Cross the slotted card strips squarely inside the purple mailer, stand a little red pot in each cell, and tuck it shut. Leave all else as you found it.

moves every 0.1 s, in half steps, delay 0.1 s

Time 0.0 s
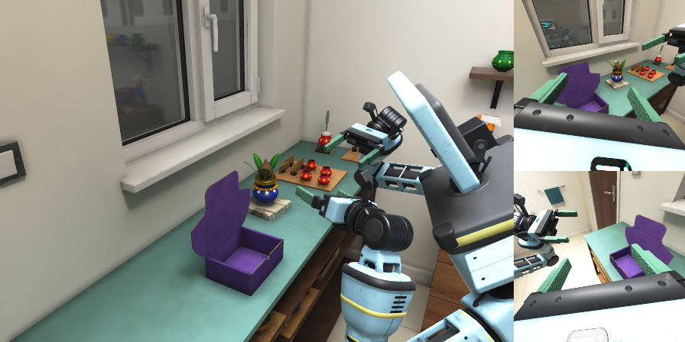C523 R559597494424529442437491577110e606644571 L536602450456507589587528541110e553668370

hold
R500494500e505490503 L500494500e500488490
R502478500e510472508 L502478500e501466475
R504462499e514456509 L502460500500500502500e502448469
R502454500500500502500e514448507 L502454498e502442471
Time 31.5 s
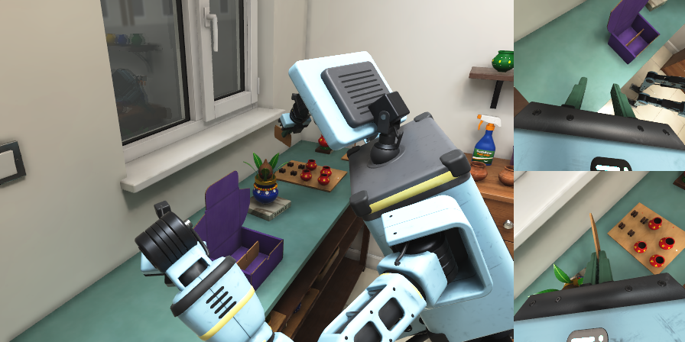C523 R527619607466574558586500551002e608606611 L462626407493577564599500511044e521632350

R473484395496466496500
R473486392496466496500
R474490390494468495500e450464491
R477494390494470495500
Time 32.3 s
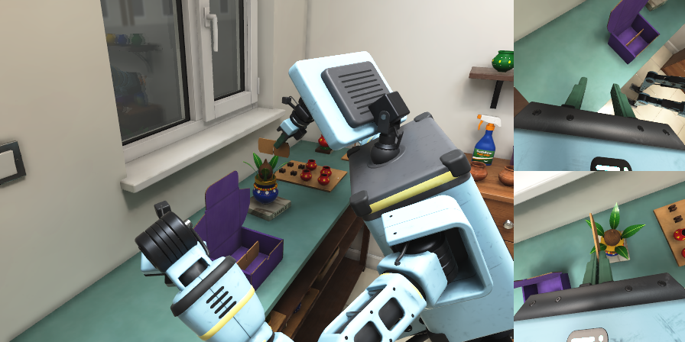C523 R517616560451580534555499583002e583592605 L462626407493577564599500511044e521632350

R491504390499482499500e425464462
R493508391499486499500e421464453
R494512393499490501500e422462443
R496518394500494503500e420462433
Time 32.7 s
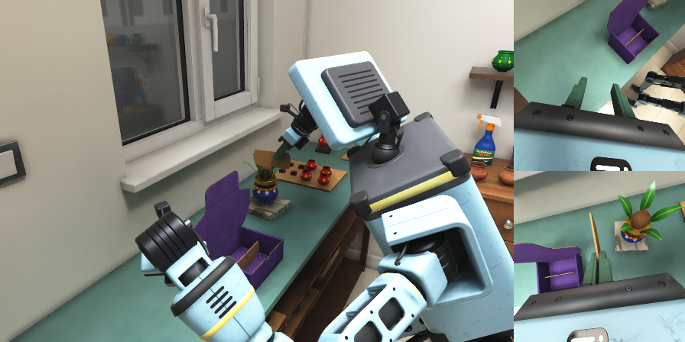C523 R516617536447580528546500589002e566584594 L462626407493577564599500511044e521632350

R493524397500496503500
R489534401502498504500
R486544407502502504500
R481554413502504504500
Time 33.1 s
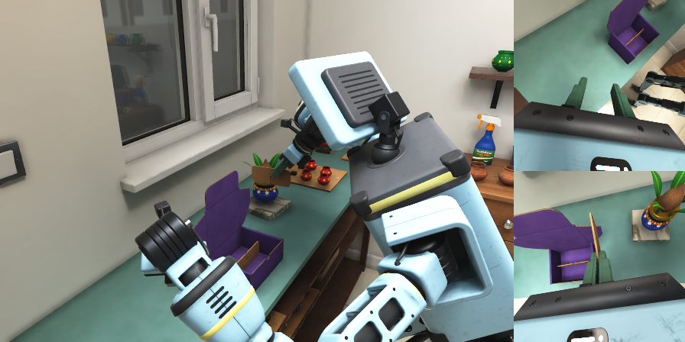C523 R514624514445579528545500589002e548579575 L462626407493577564599500511044e521632350

R475560419500504503500e437504407
R471566423500504503500e452492411
R467572430e458504413
R463574437500502503500
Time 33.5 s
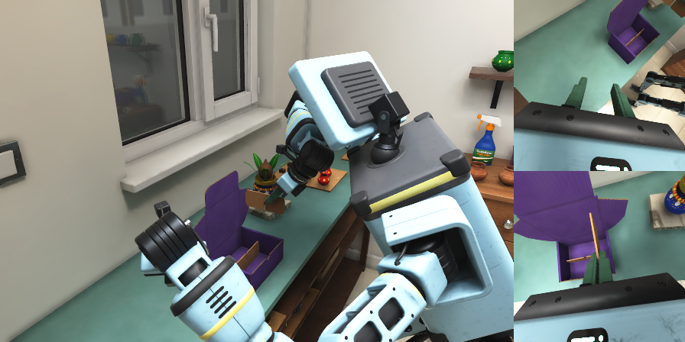C523 R508639497445577531548499588002e536580555 L462626407493577564599500511044e521632350

R463572446
R466564457500502500500
R471552470500502500500
R478532482
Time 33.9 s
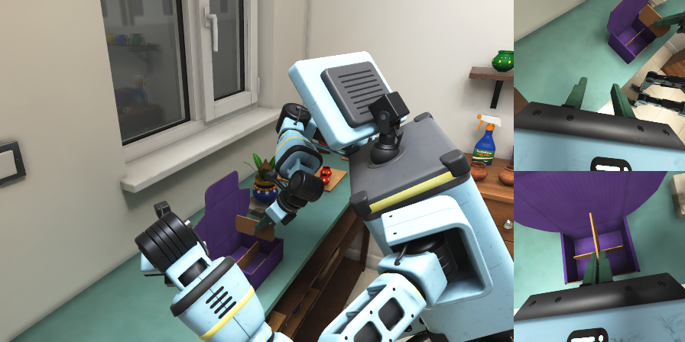C523 R500653487445577532550499587002e529588543 L462626407493577564599500511044e521632350

R486518492
hold
hold
R500500500
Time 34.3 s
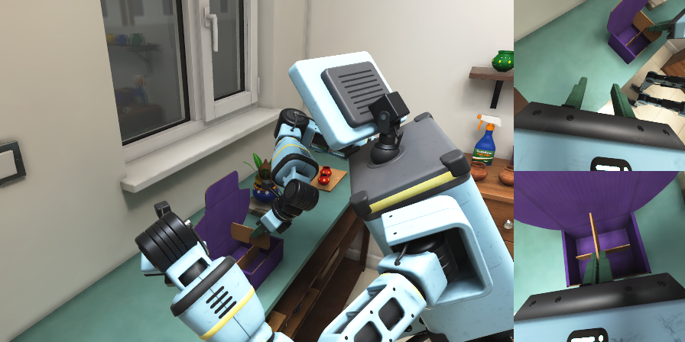C523 R499655486445577532550500587002e528590542 L462626407493577564599500511044e521632350

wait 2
R497504503
R493510504500498500500
R489518509
R488524510500496500500
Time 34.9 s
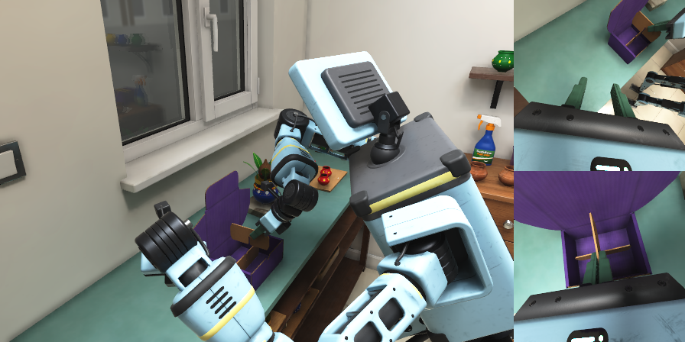C523 R497657487444577532549500587002e528591543 L462626407493577564599500511044e521632350

R490530507e499508504
R494534503499498501500
R497534500
R500536500
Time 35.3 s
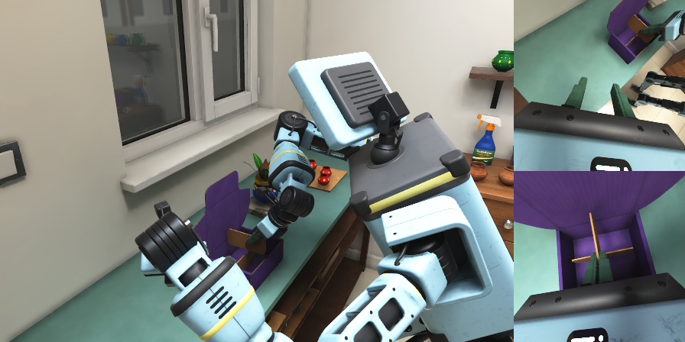C523 R496664488443577530548500588002e527595544 L462626407493577564599500511044e521632350

R500536500
R500536500
R500536500
R500536500
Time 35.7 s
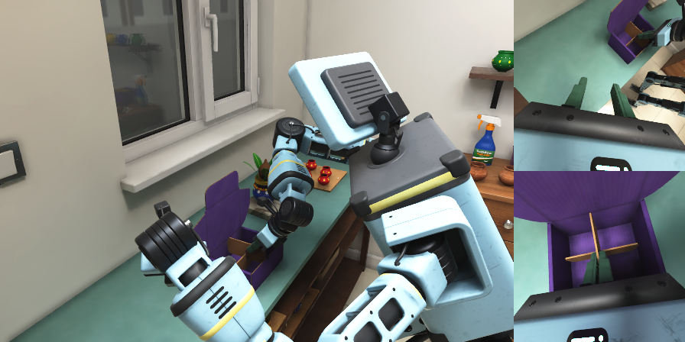C523 R496672488443577530547500588002e526600543 L462626407493577564599500511044e521632350

R500532500
R501526501
R500518500
R500510500500500500520
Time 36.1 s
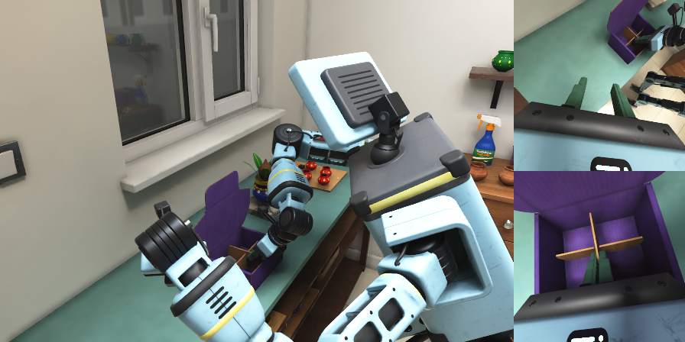C523 R496678488443577530547501588002e525604542 L462626407493577564599500511044e521632350

R500506500
R500502500
hold
hold
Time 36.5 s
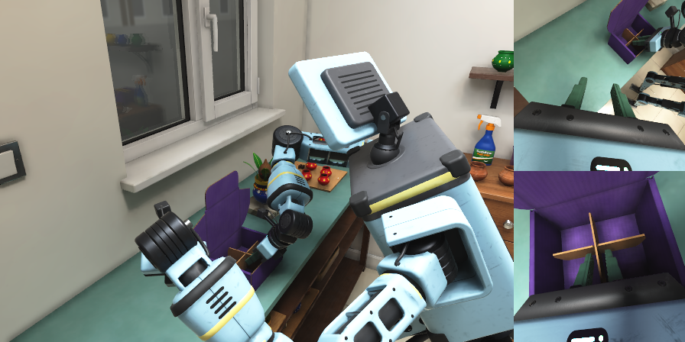C523 R496679488443577530547501588022e525604542 L462626407493577564599500511044e521632350

hold
R500492500
R500484500e501480499
R500472500e503474500
R501460501
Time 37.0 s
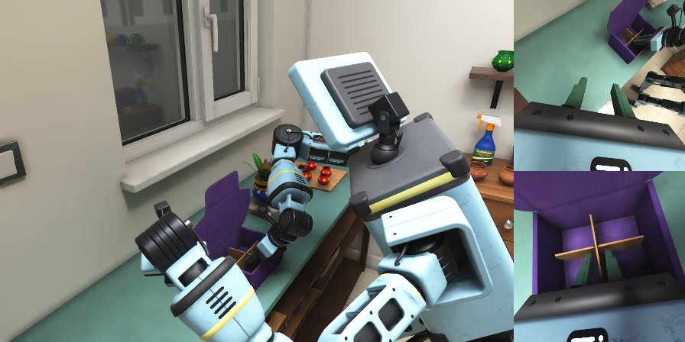C523 R496677488443577530547500588022e525601542 L462626407493577564599500511044e521632350

R503448514500502500500
R508446529501504499500
R513442548500506497500
R517442566498508496500
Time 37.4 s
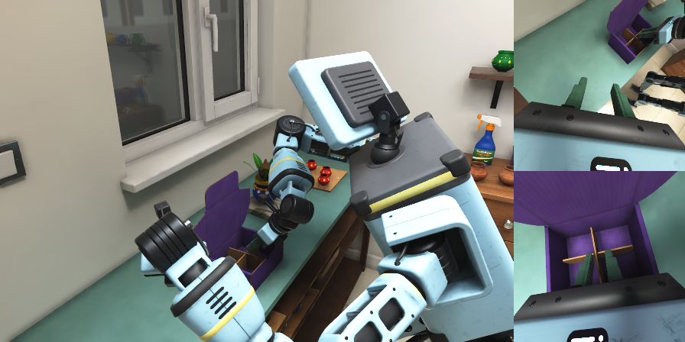C523 R497666493444577531549500587022e528594549 L462626407493577564599500511044e521632350

R521444583497508497500e542460581
R522444590497508497500e552460588
R524444591498508496500e559466589
R527444591500508497500e565474586
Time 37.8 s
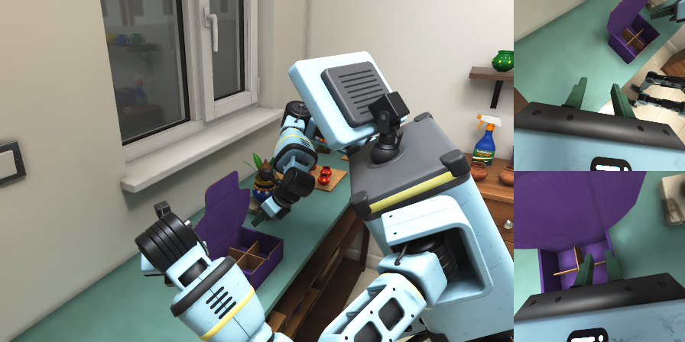C523 R501653511448579533554501584022e539586568 L462626407493577564599500511044e521632350

R527446591500508497500e572480584
R525446593500508497500e579484580
R525446593499510499500e584488574
R528446593499510499500e588496570
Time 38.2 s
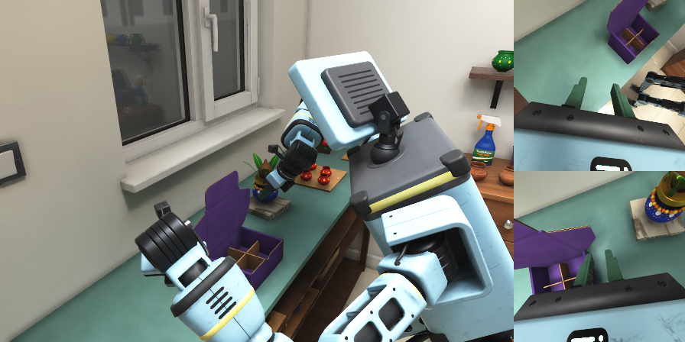C523 R507641531451580535559500581022e557582587 L462626407493577564599500511044e521632350

R529450591500508497500e590506565
R530452594501508499534e588520561
R532454594500510500500e589530557
R537460595500510500500e585546550
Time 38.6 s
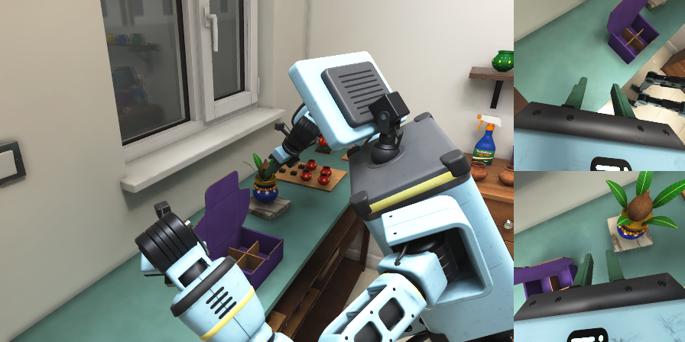C523 R514630551454581538564500577039e577586600 L462625407493577564599500511044e521632350

R538468597501510499500
R542476598501512499500
R545484598500512500500
R549494596500510500500e586564523
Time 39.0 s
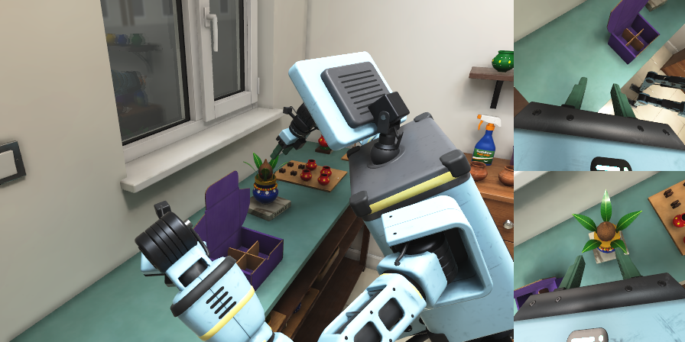C523 R522623572458581541570500572056e596597608 L462626407493577564599500511044e521632350

R554506595500510497500
R558516593500512497500
R560522587500510500500
R562530583500510500500
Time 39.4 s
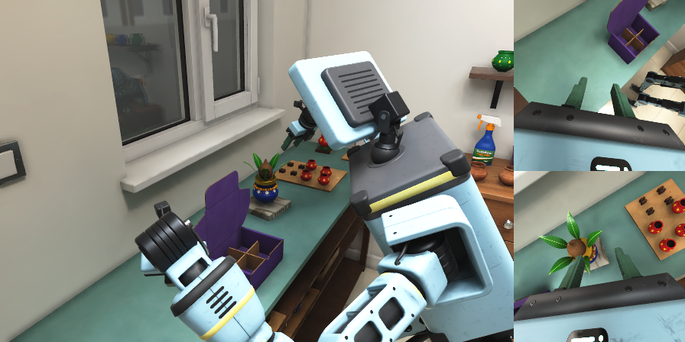C523 R534625593462582543575500566056e617610610 L462626407493577564599500511044e521632350

R563540579500510500500
R564546575501510499500
R568550570501510499500
R570554563500508500500
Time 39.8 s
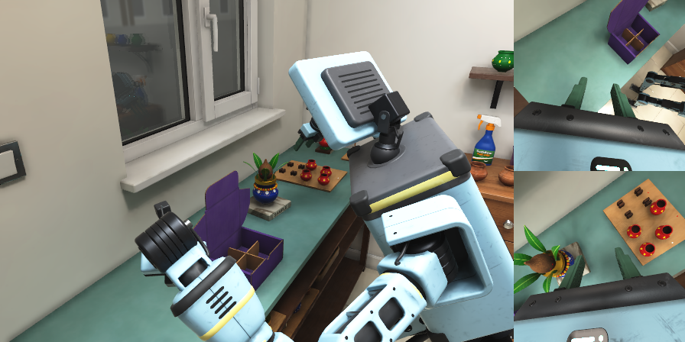C523 R548634610466582546580499561056e638620604 L462626407493577564599500511044e521632350

R571560559501508501500
R569562555501508501500e585536445
R569566549501508501500e573532443
R568568545504508501500e568532440
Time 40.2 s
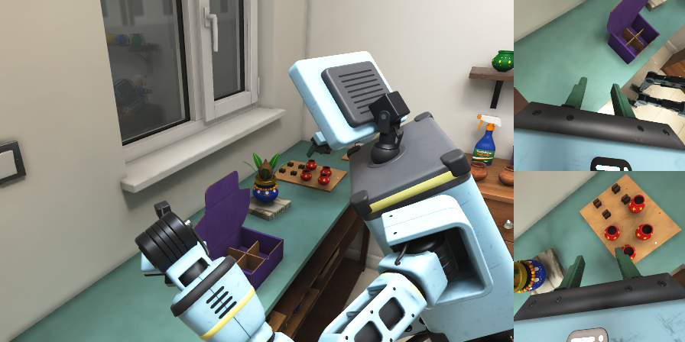C523 R564647623468581548583500556056e657627593 L462625407493577564599500511044e521632350

R559568539504508501500
R545566534
R526560525501504501500
R510548518e510512487
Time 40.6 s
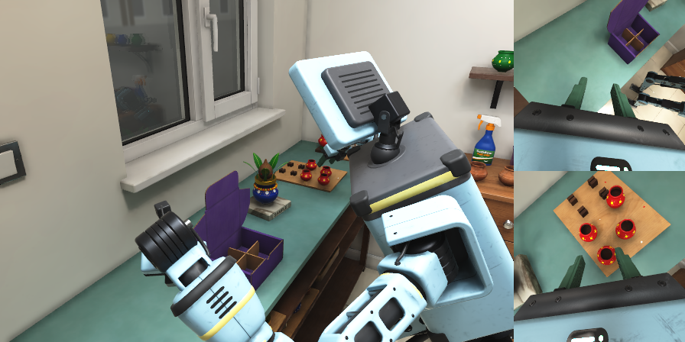C523 R576662631469580551586500552056e666631583 L462625407493577564599500511044e521632350

R500534511e500510497
R497520506e496506502
R497508503
R499502501
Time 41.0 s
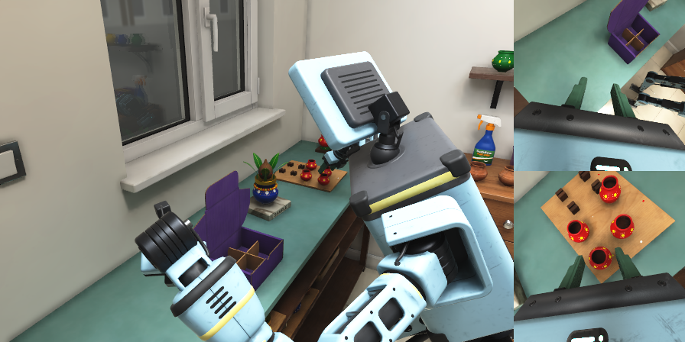C523 R576669633469580552586500551056e666632583 L462626407493577564599500511044e521632350

hold
hold
R497502500
R496504502
R494510503
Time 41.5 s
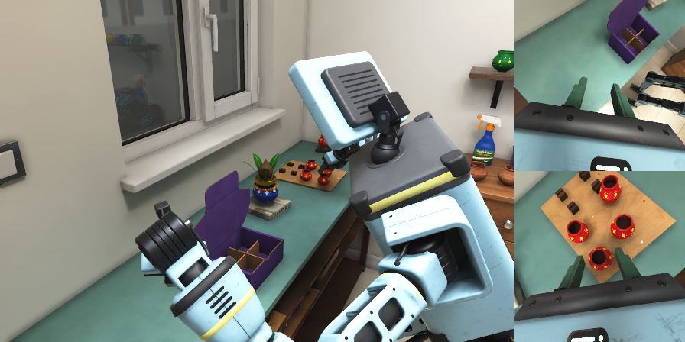C523 R575669633469580552586500551056e666632583 L462626407493577564599500511044e521632350

R493516504
R495518506
R496520504
R497516503
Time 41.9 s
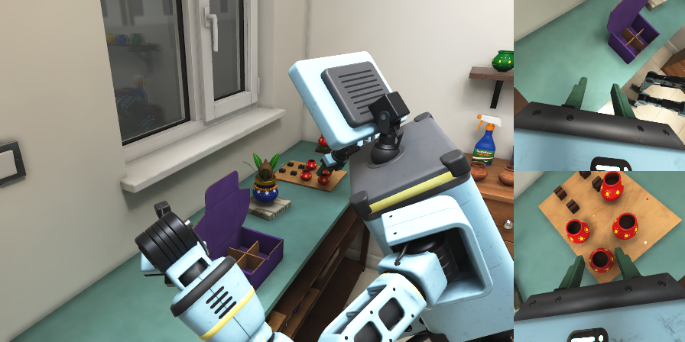C523 R574673634469580552586500551056e665632584 L462626407493577564599500511044e521632350

R499510501
hold
hold
R500500500499500499466
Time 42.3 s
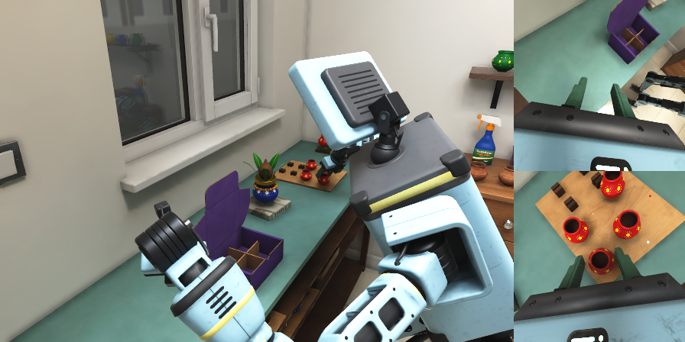C523 R574674635469580552586500551056e665632584 L462626407493577564599500511044e521632350

hold
hold
hold
hold
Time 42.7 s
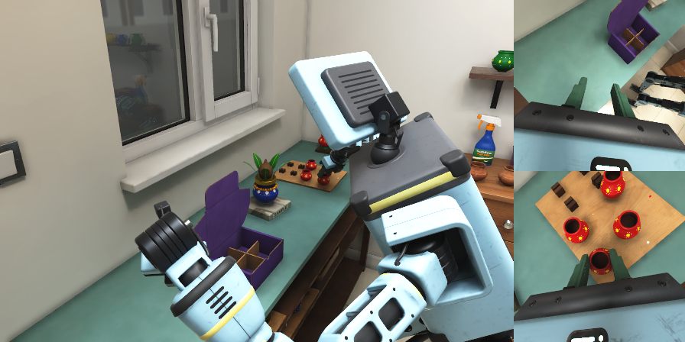C523 R574674635470580552586500551036e664632585 L462626406493577564599500511044e521632350

hold
R500496500
R500488500
R499476499500498500500
R494464495500496500500e497500503
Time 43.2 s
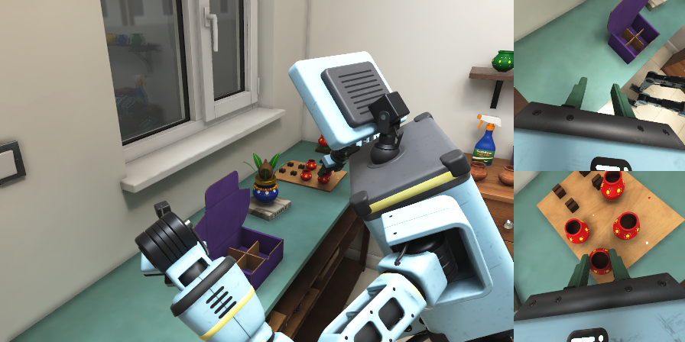C523 R574672634470580551586500551036e664631585 L462626407493577564599500511044e521632350

R484448485500492500500e492498509
R475438474499488499500e488490516
R464430463499484499500e477486525
R455424455499482499500e470484532
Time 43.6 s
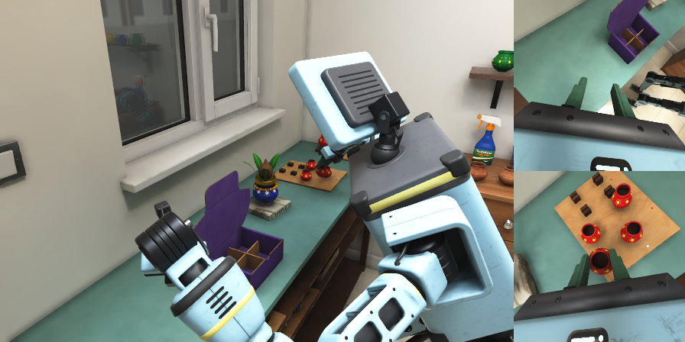C523 R568658629466581548581500559036e661630588 L462625407493577564599500511044e521632350

R450424448497482497500e460484539
R449424443497482497500
R450424442497482500500
R450426439497482500500
